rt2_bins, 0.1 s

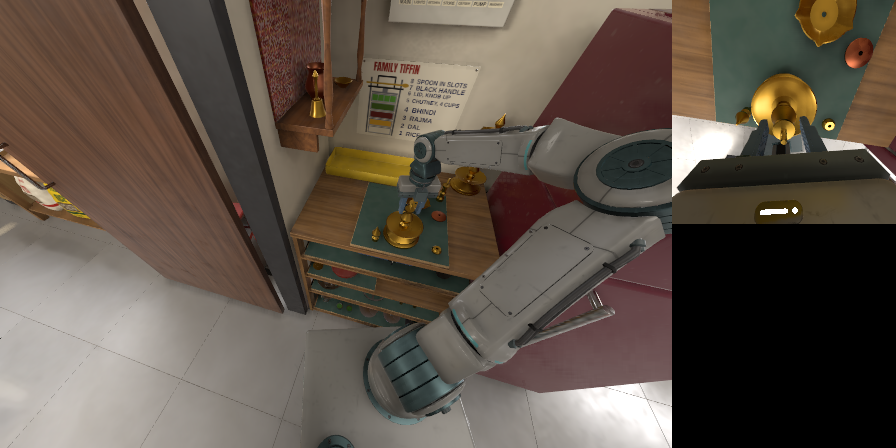R 498 -110 146, 0 0 -100, -5 -100 0, 44. Base. Camera 1 147 671, 65 -2 -76, -4 -100 0

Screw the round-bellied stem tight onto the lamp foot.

0 128 128 128 128 128 129 236 128 128 128
